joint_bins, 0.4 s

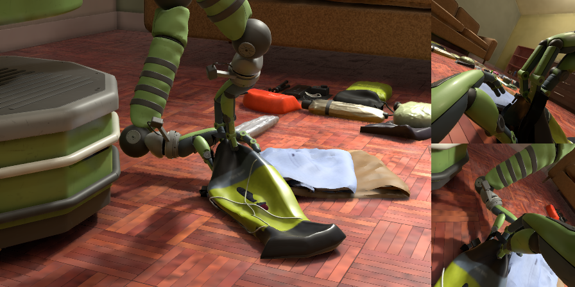R joints -51 105 -22 51 -121 -47 50, 458 321 112, 17 -1 -99, -71 70 -12, 0, tips 14 45 146, 24 55 146, 6 56 146. L joints 66 102 1 91 -52 -100 30, 452 371 51, 89 -30 -34, -42 -82 -37, 96, tips 15 14 145, 23 -96 144, 6 -96 144. Torso joints 11. Camera 948 -1071 552, -34 89 -29, 93 37 3

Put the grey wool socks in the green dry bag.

128 128 128 128 128 128 128 0 128 128 128 128 128 128 128 128 128 124 131 134 127 132 130 124 205 128 128 128 128 128 128 128 128 128 128
